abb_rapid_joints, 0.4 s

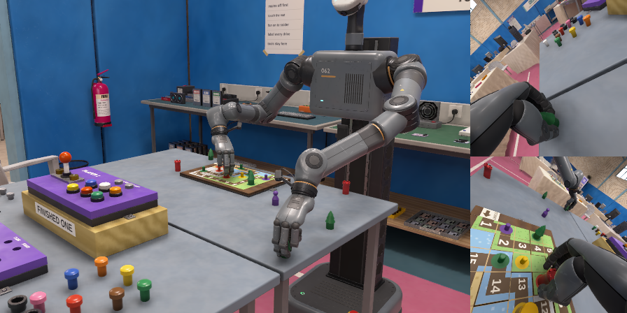R joints -19 46 6 127 70 -71 -37, 410 -312 45, 1 1 -100, 61 79 1, 28, tips 17 24 123, 26 69 124, 6 70 125, -13 40 65. L joints 63 32 -79 51 46 -43 64, 779 198 21, 3 -1 -100, -98 -18 -2, 17, tips 16 -28 124, 25 -63 125, 6 -60 125, -13 -40 67. Torso joints 644. Base. Camera 1618 742 511, -74 -62 -25, -64 77 0
T_ROB_R: MoveAbsJ [-19.4,45.6,6.2,127.0,69.5,-70.8,-37.3], vmax, fine, tool0;
T_ROB_R: g_MoveTo 28.5;
T_ROB_R: Set_thumb [16.7,24.2,123.3];
T_ROB_R: Set_index [25.5,68.8,124.3];
T_ROB_R: Set_middle [5.6,69.6,124.5];
T_ROB_R: Set_ring [-13.2,40.4,65.3];
T_ROB_L: MoveAbsJ [63.4,32.1,-78.8,50.8,45.6,-42.7,64.2], vmax, fine, tool0;
T_ROB_L: g_MoveTo 16.6;
T_ROB_L: Set_thumb [16.4,-28.3,124.3];
T_ROB_L: Set_index [24.9,-62.9,125.2];
T_ROB_L: Set_middle [5.6,-59.8,125.2];
T_ROB_L: Set_ring [-13.1,-40.4,66.7];
Set_torso [644.1];
Set_base [0.0,0.0,0.0];

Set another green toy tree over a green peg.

T_ROB_R: MoveAbsJ [-19.3,47.2,10.8,129.9,72.7,-74.1,-34.5], vmax, fine, tool0;
T_ROB_R: g_MoveTo 32.4;
T_ROB_R: Set_thumb [16.7,22.2,123.3];
T_ROB_R: Set_index [25.5,70.8,124.3];
T_ROB_R: Set_middle [5.6,71.6,124.5];
T_ROB_R: Set_ring [-13.3,40.4,65.6];
T_ROB_L: MoveAbsJ [66.0,38.2,-79.1,61.1,47.0,-47.1,65.6], vmax, fine, tool0;
T_ROB_L: g_MoveTo 0.0;
T_ROB_L: Set_thumb [17.4,-42.2,120.3];
T_ROB_L: Set_index [23.9,-55.9,123.2];
T_ROB_L: Set_middle [5.6,-56.8,123.1];
T_ROB_L: Set_ring [-13.2,-40.5,62.6];
